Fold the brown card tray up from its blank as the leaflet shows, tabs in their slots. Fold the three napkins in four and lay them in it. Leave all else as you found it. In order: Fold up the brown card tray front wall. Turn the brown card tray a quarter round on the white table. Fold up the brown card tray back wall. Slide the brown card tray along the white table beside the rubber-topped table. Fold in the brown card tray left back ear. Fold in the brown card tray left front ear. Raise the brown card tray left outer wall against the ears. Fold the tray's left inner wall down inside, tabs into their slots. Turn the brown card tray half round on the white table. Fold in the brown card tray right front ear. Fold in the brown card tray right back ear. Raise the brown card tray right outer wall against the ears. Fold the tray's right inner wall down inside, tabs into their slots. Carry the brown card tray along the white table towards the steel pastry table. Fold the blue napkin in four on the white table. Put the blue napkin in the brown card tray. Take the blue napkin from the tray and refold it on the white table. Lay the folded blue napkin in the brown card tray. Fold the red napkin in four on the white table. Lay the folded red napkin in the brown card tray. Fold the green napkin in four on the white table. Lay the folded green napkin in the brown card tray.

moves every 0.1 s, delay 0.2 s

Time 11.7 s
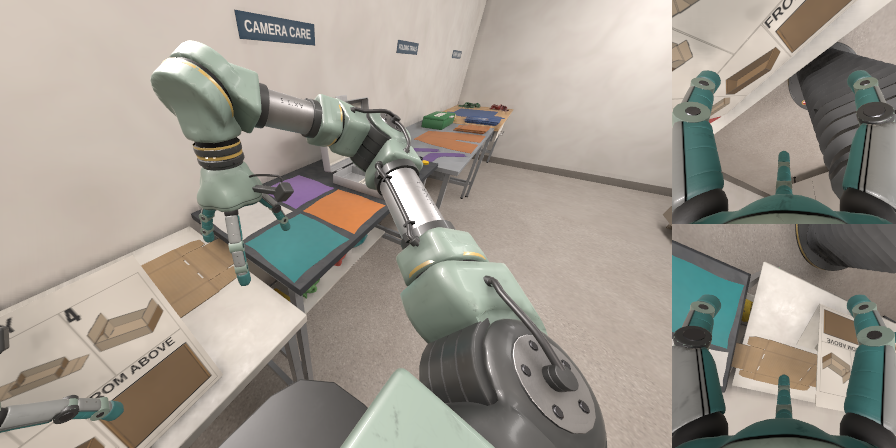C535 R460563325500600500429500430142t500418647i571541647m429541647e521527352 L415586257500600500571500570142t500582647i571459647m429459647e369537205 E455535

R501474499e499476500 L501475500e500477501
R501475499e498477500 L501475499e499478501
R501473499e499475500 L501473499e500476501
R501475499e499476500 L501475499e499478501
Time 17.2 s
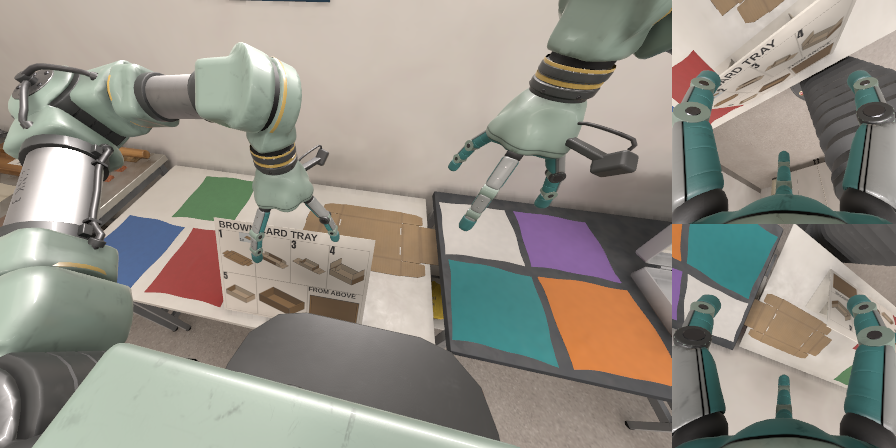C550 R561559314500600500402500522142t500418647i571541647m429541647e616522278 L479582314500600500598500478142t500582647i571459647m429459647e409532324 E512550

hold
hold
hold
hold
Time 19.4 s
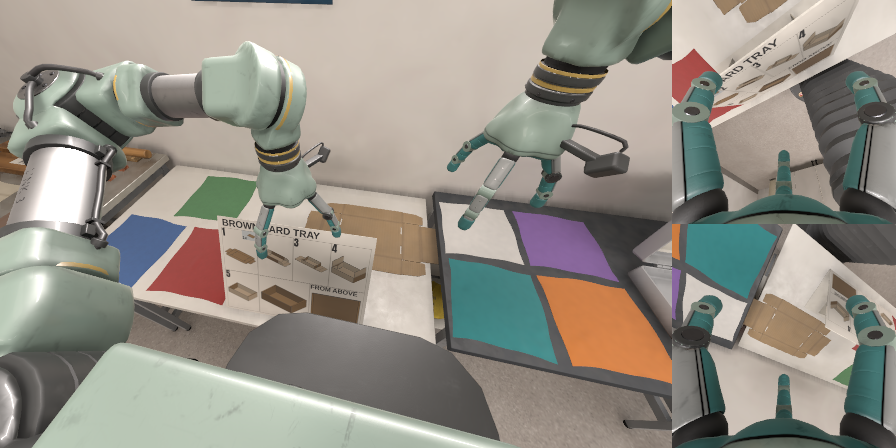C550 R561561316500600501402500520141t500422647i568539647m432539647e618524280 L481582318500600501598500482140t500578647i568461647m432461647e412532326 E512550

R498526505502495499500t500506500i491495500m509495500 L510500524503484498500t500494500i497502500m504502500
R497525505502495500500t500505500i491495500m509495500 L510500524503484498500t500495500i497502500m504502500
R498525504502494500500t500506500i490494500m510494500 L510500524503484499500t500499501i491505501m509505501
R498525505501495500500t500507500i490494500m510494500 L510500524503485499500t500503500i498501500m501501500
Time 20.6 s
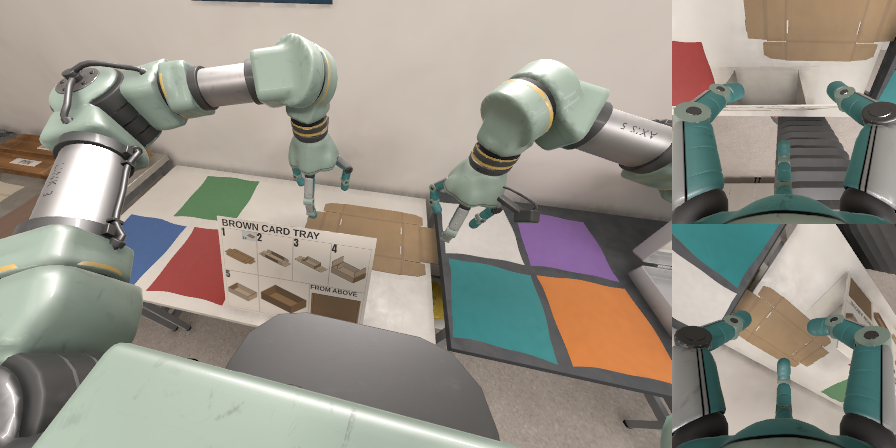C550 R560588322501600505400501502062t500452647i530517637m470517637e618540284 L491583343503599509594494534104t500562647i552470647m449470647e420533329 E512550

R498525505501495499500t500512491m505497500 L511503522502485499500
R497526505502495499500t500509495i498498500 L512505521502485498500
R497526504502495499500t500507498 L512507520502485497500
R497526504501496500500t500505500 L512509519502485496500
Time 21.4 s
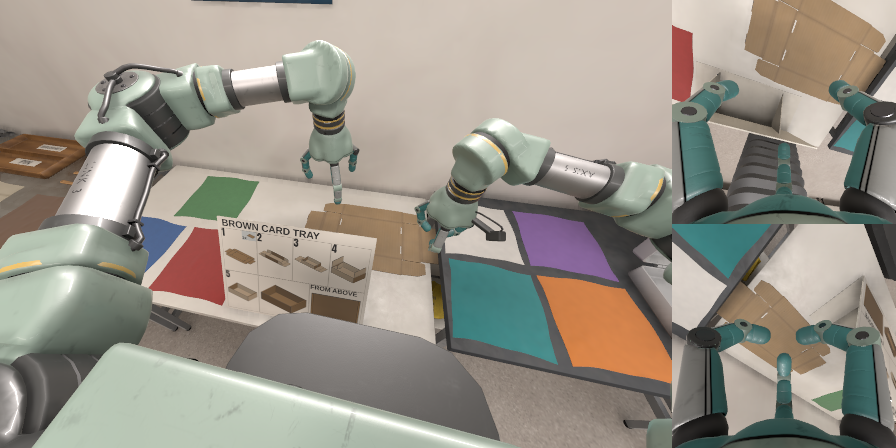C550 R558605326502600507400502491031t500474633i520511632m481511632e617551285 L499587358504599515576488564109t500563646i555468646m446469646e429535332 E512550

R496526504501496499500i505503503 L513512517502486497500
R496526504501496500500 L513512517502485496500
R496527504501496500500 L513512517503485496500
R497527504502496499500 L513512517502485496500
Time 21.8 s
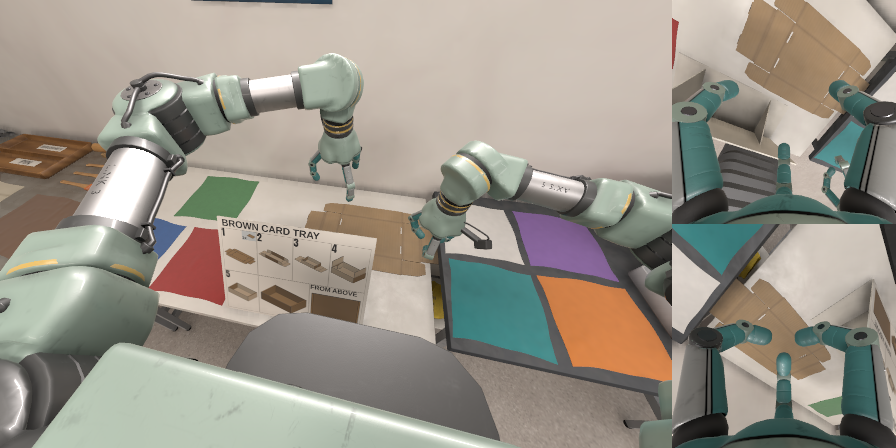C550 R557614328502600508401503487029t500477632i519511632m481511632e616556286 L504591364505598517564484575109t500563646i555468646m446469646e434538333 E512550

R497526504502497499500 L513512517502485497500
R497526503502497499500 L514512517502485496500
R496526503501497500500 L513512517502485496500
R496527503501496500500 L513512517502485496500
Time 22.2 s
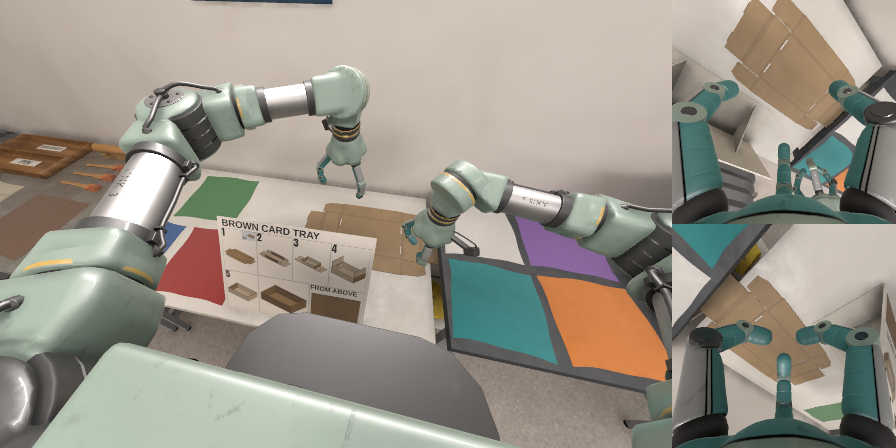C550 R556624330502599510402504483030t500477632i520512633m480511633e614562286 L509596370505598520549480585109t500563646i555468646m446469646e439541334 E512550

R496526504501496499500 L512513516502485497500
R496526504501496499500 L512514514502485497500
R497526504501496499500 L511515513502486497500
R497527504501496500500 L508517510502490497500
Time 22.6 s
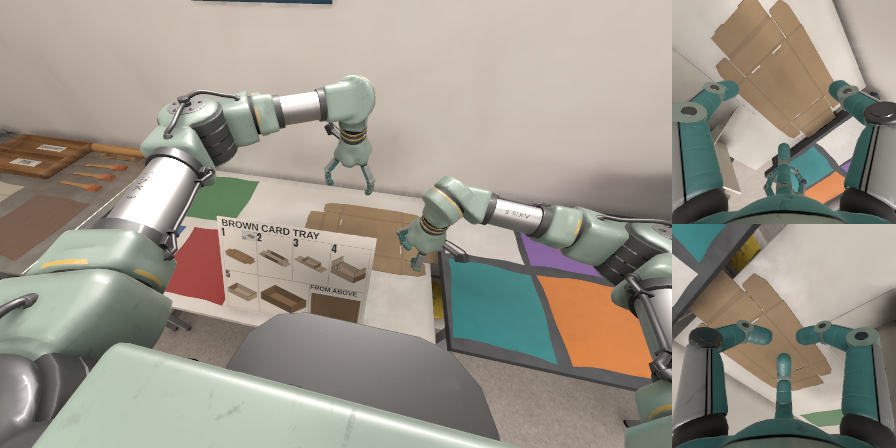C550 R555633331502599511402505479030t500477632i520512633m480511633e612568287 L513600376506597523533477592109t500563646i555468646m446469646e445544335 E512550

R497526504501496499500 L506519508
R496526504501496499500 L504521505
R496526504501496499500 L503522503
R496527504502497500500 L502523501
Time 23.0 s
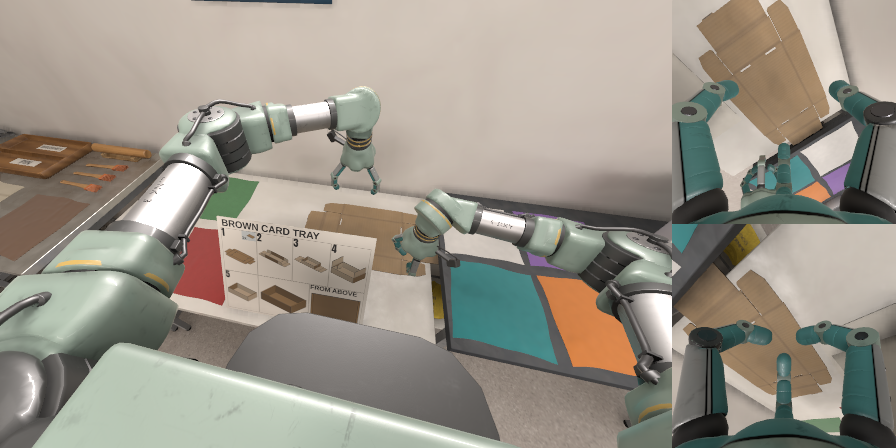C550 R554642333503599512403505474030t500477632i520512633m480511633e610573287 L516606381505597525520474595109t500563646i555468646m446469646e449548335 E512550

R497525503502497500500 L502524500
R497517501 L501525500
R499508501 L501525501
L501524500
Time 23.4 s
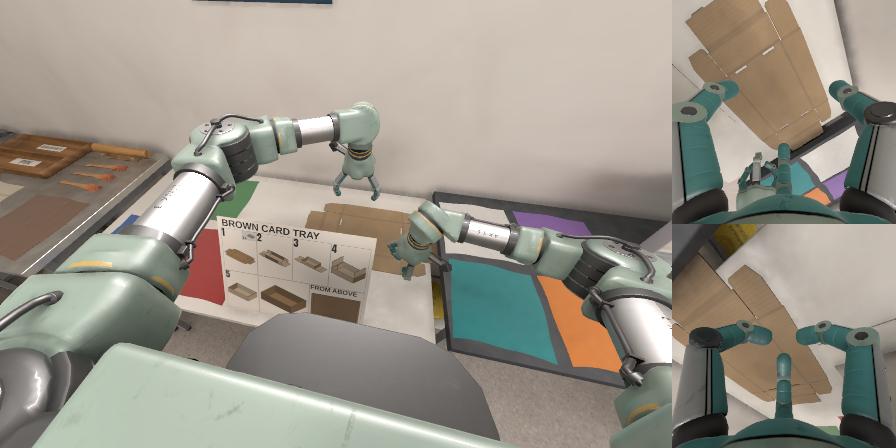C550 R553650335503599513405506471030t500477632i520512633m480511633e608579287 L518613382506597525520474595109t500563646i555468646m446469646e451554334 E512550

L501524500
L501524500
L501524501
L501524500
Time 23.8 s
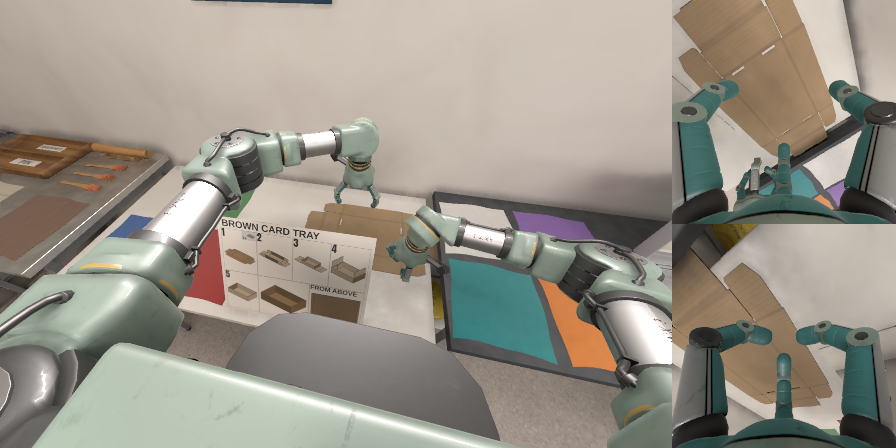C550 R553654335503599514405507470030t500477632i520512633m480511633e607580286 L518623382506597525520474595109t500563646i555468646m446469646e453559334 E512550

L501523500
L500516499
hold
L499501499
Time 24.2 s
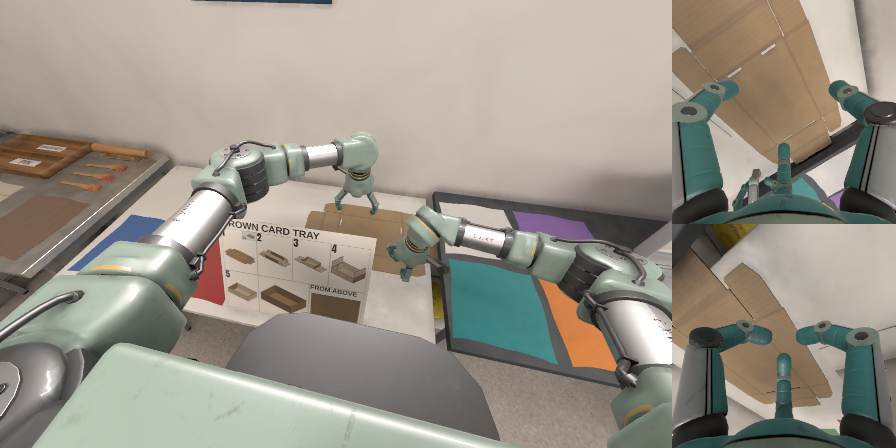C550 R553654335503599514405507470030t500477632i520512633m480511633e607580286 L519631383506597525520474595109t500563646i555468646m446469646e455565333 E512550

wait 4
R499498498 L499498498
L499497497
R499497498
hold
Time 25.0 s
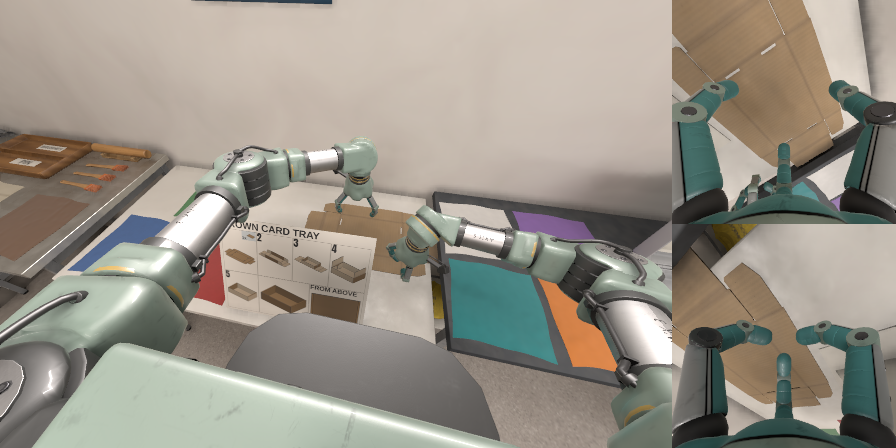C550 R553654335503599514405507470030t500477632i520512633m480511633e607580286 L519634383506597525520474595109t500563646i555468646m446469646e455566333 E512550

R499498499
L499498499
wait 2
Le505492501
Le505483502
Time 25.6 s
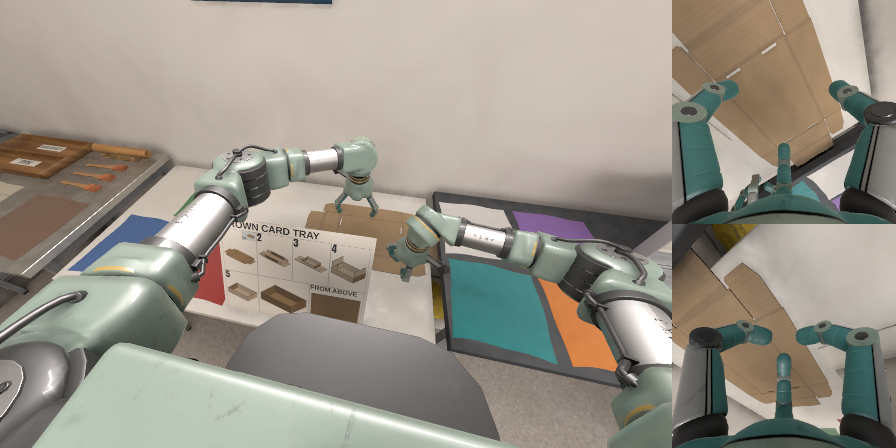C550 R553653335503599514405507470030t500477632i520512633m480511633e607580286 L519633383506597525520474595109t500563646i555468646m446469646e455566333 E512550

Le507477503
Le510475503
Le511477502
Le512477501
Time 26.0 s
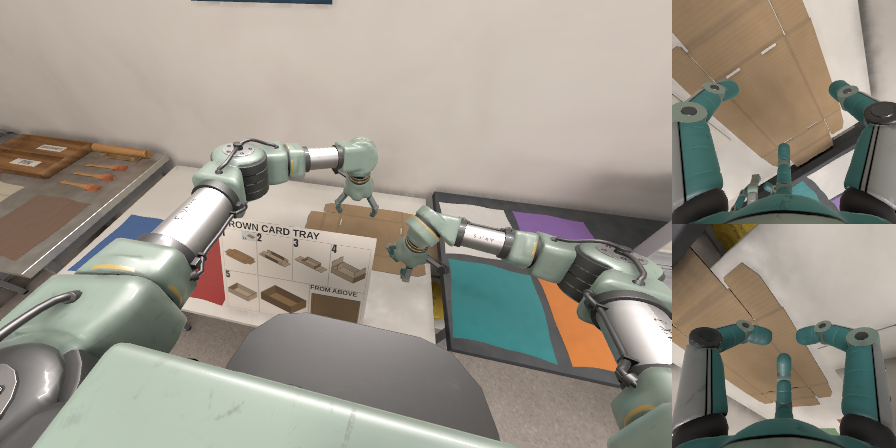C550 R553653335503599514405507470030t500477632i520512633m480511633e607580286 L519633383506597526520474595109t500563646i555468646m446469646e455561333 E512550

Le513477500
Le515477500
L498498499
hold
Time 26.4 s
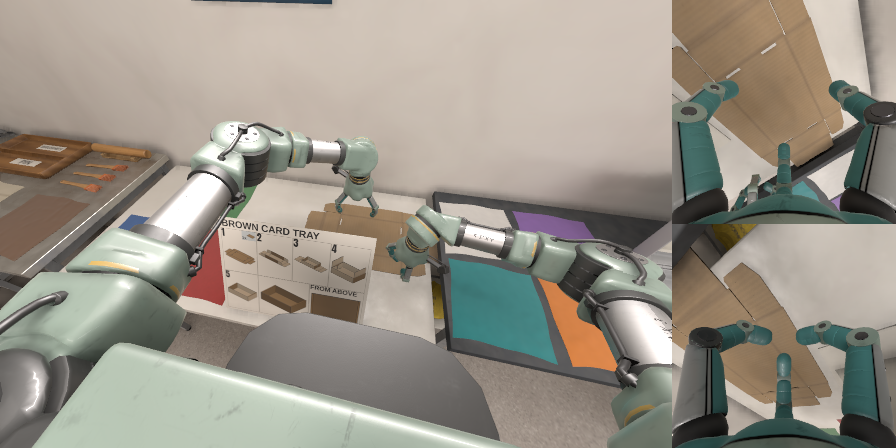C550 R553653335503599514405507470030t500477632i520512633m480511633e607580286 L519633383506597525520474595109t500563646i555468646m446469646e458553334 E512550

hold
hold
L499507499
L499516499
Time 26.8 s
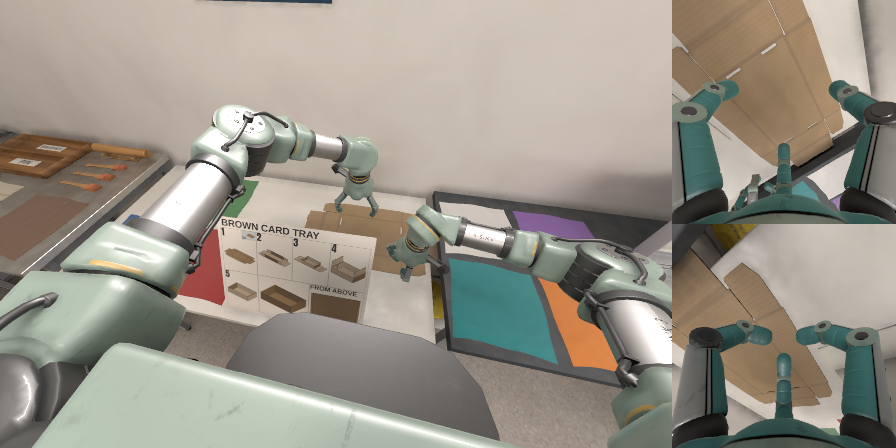C550 R553653335503599514405507470030t500477632i520512633m480511633e607580287 L519633383506597525520474595109t500563646i555468646m446469646e460548334 E512550

L499524499
L499526499
L499525499
L499525498
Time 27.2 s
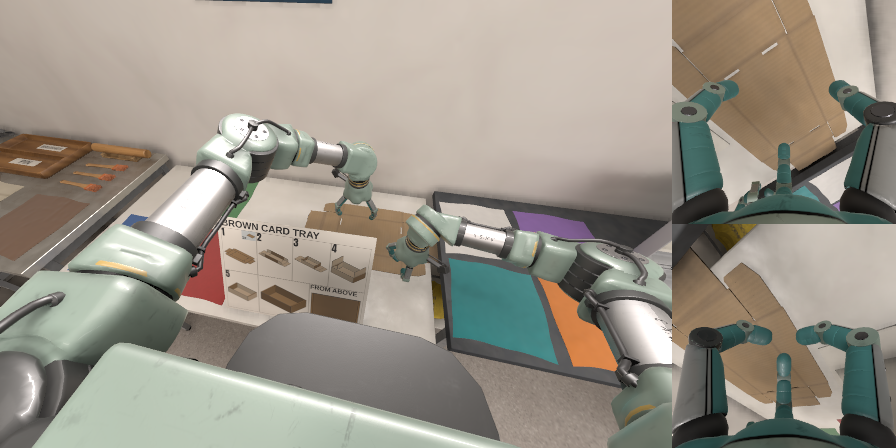C550 R553653335503599514405507470030t500477632i520512633m480511633e607580287 L519638383506597525520474595109t500563646i555468646m446469646e461551334 E512550

L499525499e511521496
L498524499
L498517499
hold
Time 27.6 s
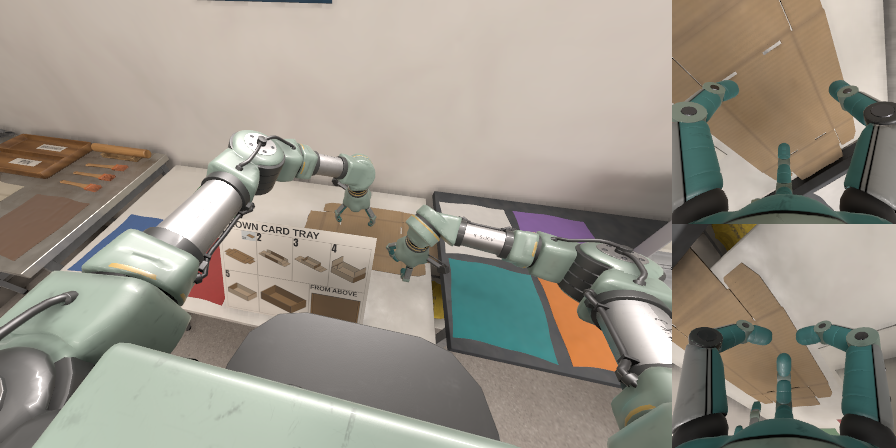C550 R553653335503599514405507470030t500477632i520512633m480511633e607580286 L519647383505597525520474595109t500563646i555468646m446469646e462558333 E512550

hold
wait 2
L499507498
L500517498
L500526498
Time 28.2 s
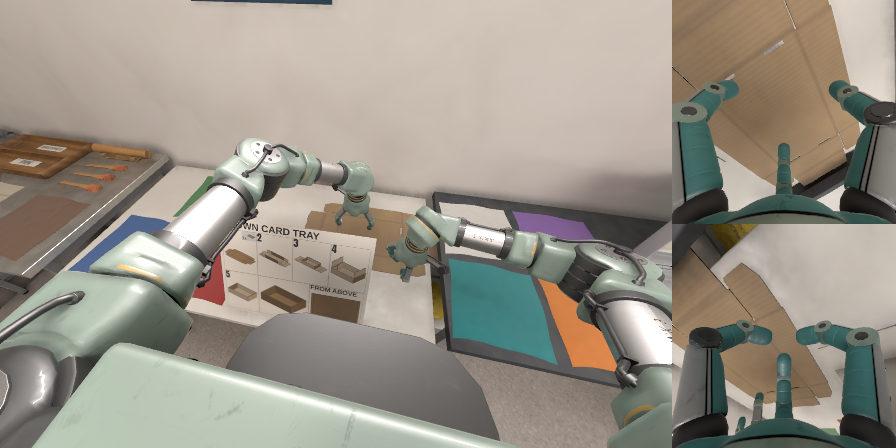C550 R553654335503599514405507470030t500477632i520512633m480511633e607580286 L519651383506597525520474595109t500563646i555468646m446469646e464561332 E512550

L500528499
L499528499
L499526498
L499518497
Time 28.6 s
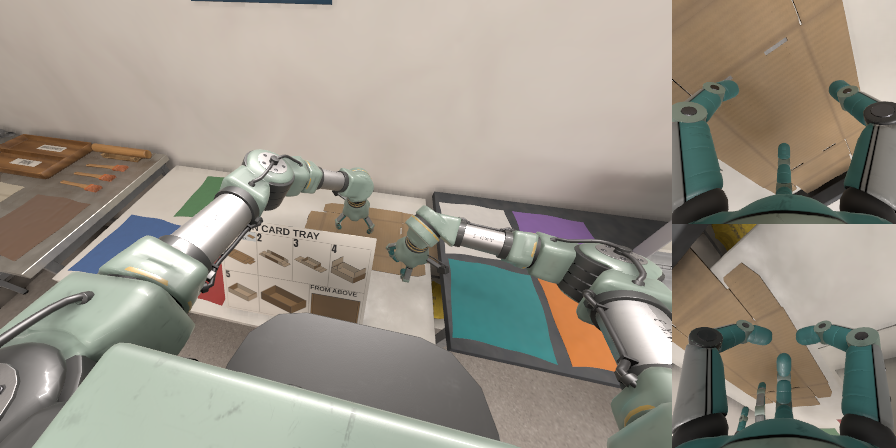C550 R553654335503599514405507470030t500477632i520512633m480511633e607580286 L519658383505597525520474595109t500563646i555468646m446469646e466567331 E512550

hold
hold
hold
hold
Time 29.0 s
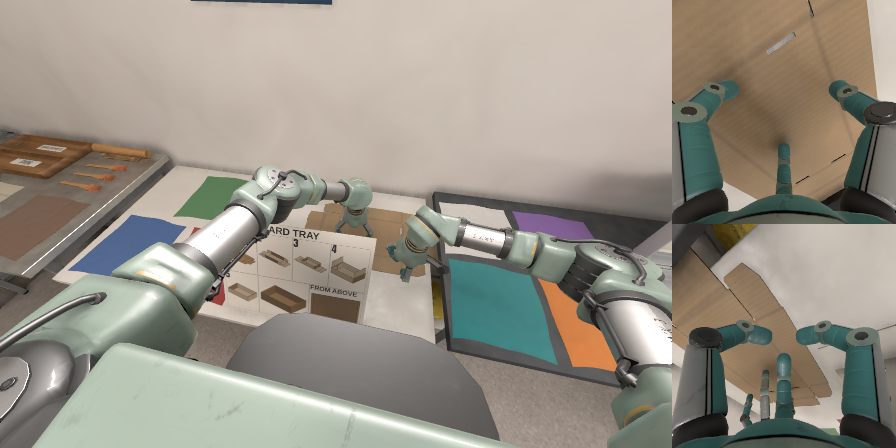C550 R553654335503599514405507470030t500477632i520512633m480511633e607580286 L519666383506597525520474595109t500563646i555468646m446469646e468573329 E512550

L499500499
L499502499
L499504500
L499504500
L499503500
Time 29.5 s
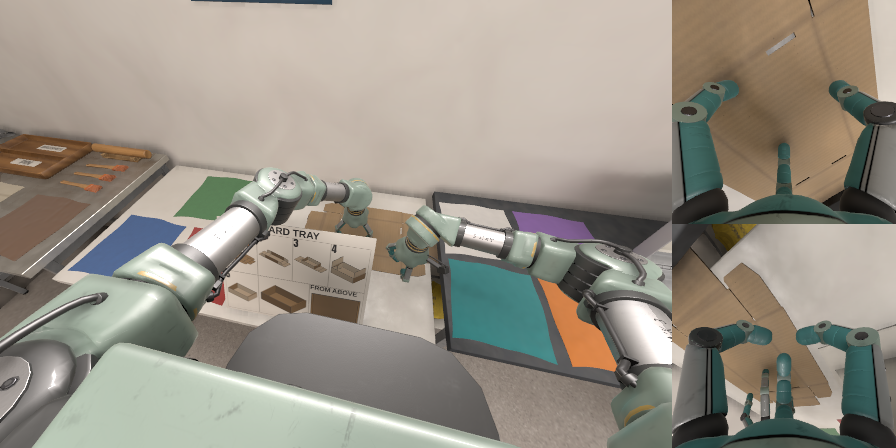C550 R553654335503599514405507470030t500477632i520512633m480511633e607580286 L519667383506597525520474595109t500563646i555468646m446469646e468574328 E512550

L499503499
hold
hold
Lm499500501
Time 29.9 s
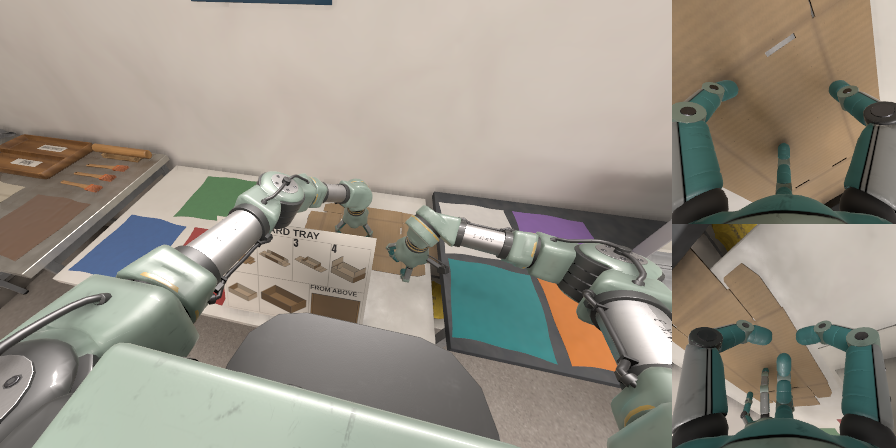C550 R553653335503599514405507470030t500477632i520512633m480511633e607580287 L519668384505597525520474595110t500563646i555468646m446469646e470576328 E512550

Li499501501
L499503499501500500500
hold
hold
hold
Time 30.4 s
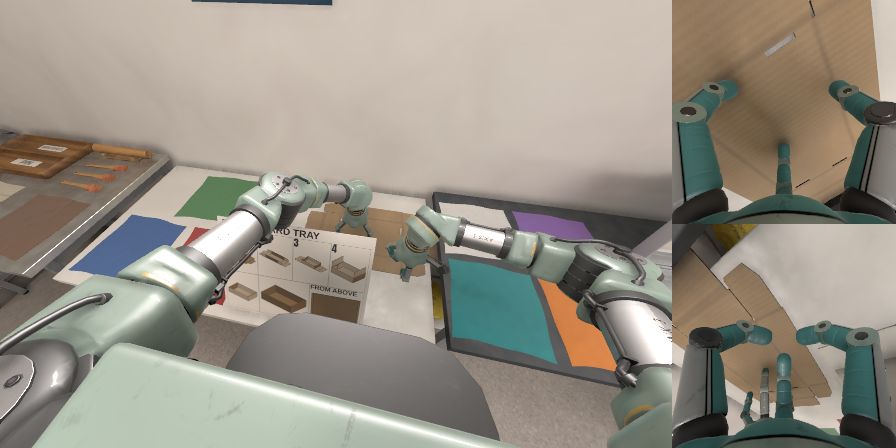C550 R553654335503599514405507470030t500477632i520512633m480511633e607580287 L519667384505597525520475595110t500563646i555468646m446469647e470576328 E512550

hold
Li499502500
Lm498500500
hold
Li499502501
hold
Lm498500501
hold
